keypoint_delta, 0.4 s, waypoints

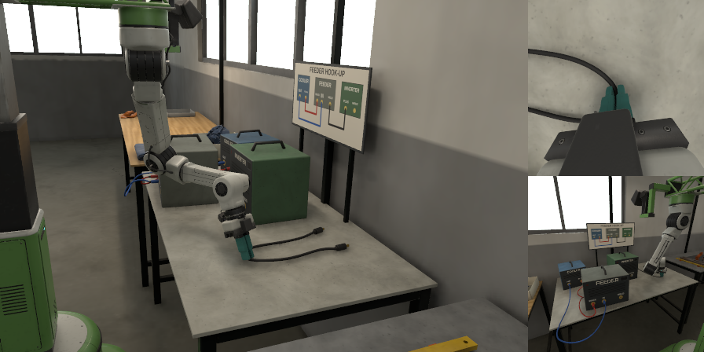R -36 628 1183, 30 92 -27, -66 -1 -76, 8. Base. Camera 655, 1 29 96, 100 -3 0

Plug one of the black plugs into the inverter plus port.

R499499500495500494505501506 B410526500
